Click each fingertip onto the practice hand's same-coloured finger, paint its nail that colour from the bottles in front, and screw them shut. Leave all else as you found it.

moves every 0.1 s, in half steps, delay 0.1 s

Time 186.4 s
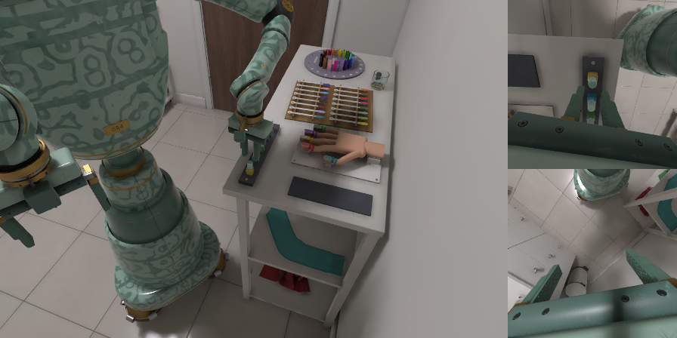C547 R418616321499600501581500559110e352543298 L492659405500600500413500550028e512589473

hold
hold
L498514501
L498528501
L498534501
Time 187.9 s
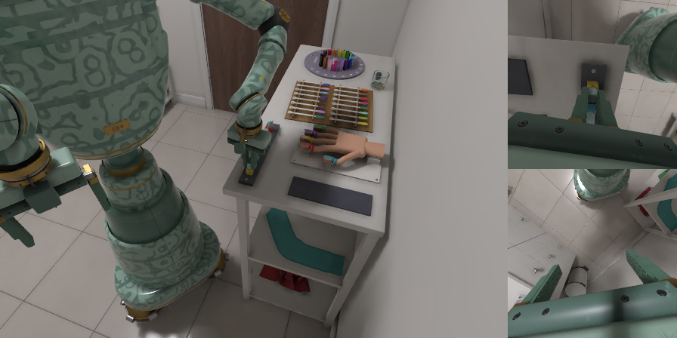C547 R418616321499600501581500559110e352543298 L492667405500600501405500531015e509594473

L500498500497380499500
L500498500499380498500
L500498500499382498500e487514506
L500500500500382500500
L500500500500382500500
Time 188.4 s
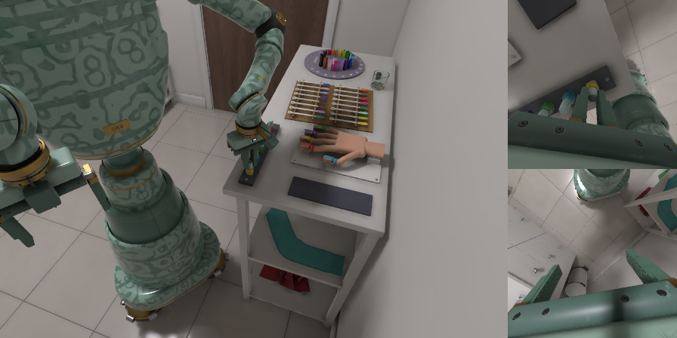C547 R418616321499600501581500559110e352543298 L492667405500600500427500432015e506596474

L501500502500380500500
L501500502499380498500e485514505
L501500502501382497500
L501498502502382499500
L501498502500380500500e484514504
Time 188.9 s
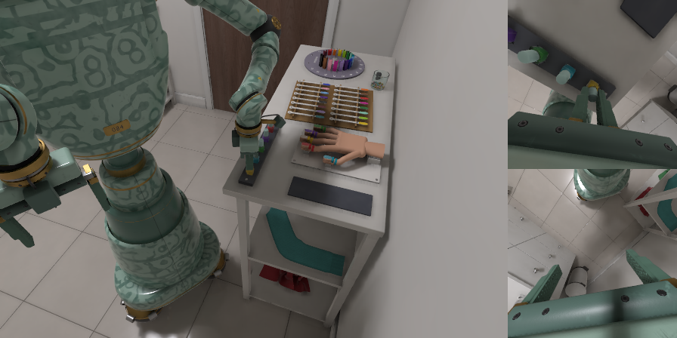C547 R418616321499600501581500559110e351543298 L492666405500600500525500403015e503599475

L501500502500380500500
L501500502502382499500
L500500504502382499500e481518503
L500500504500382500500
L500500504500380500500
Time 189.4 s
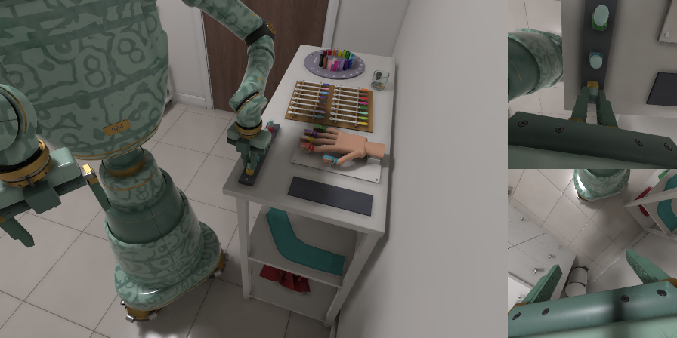C547 R418616321499600501581500559110e352543298 L492666404500600499597500476015e498604477

L499500503502380499500e476520501
L499500503503382501500
L497500504501382502500
L499500503500382500500e472520503
L497500504500380500500
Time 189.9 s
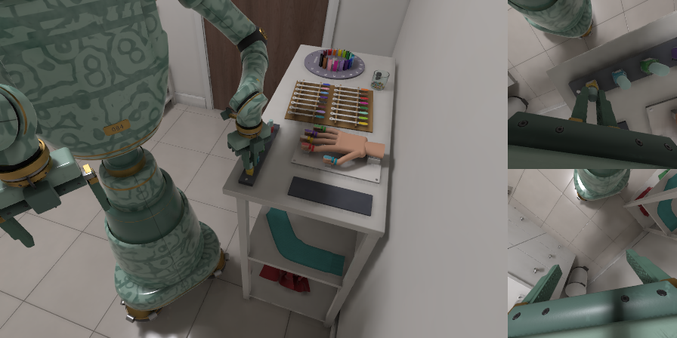C547 R418616321499600501581500559110e352543298 L492666404500600500568500573015e492608477

L497500504500380500500
L497500504500382500500
L498500501501390502500e466524495
L498500501501428502500
L498500501500472500510
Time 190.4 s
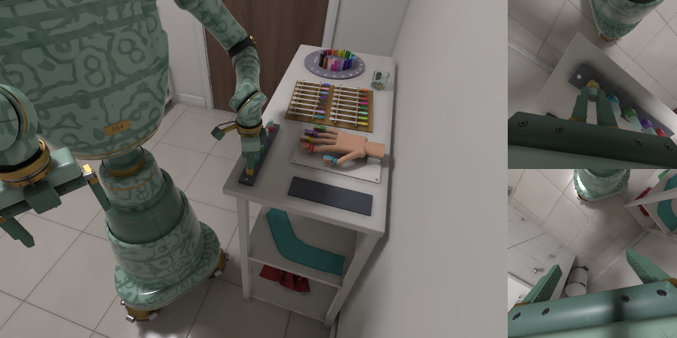C547 R418616321499600501581500559110e352543298 L492666405500600500473500596015e484614477

hold
L498498501500500500500
hold
hold
hold
